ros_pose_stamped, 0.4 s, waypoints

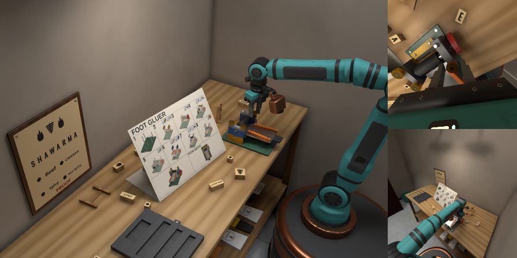R 490 31 109, 0 0 -100, -36 -93 0, 36. Base. Camera -43 1501 1110, 41 -70 -58, -86 -51 2
pose: {position: {x: 0.4902, y: 0.0308, z: 0.1091}, orientation: {x: -0.983, y: 0.183, z: 0.000, w: 0.000}}
gripper: {position: 0.0364}
base: {forward: 0.0000, left: 0.0000, turn_left: 0.000}

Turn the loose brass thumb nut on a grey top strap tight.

pose: {position: {x: 0.4905, y: 0.0314, z: 0.1091}, orientation: {x: -0.983, y: 0.183, z: 0.000, w: 0.000}}
gripper: {position: 0.0144}
base: {forward: 0.0000, left: 0.0001, turn_left: 0.000}
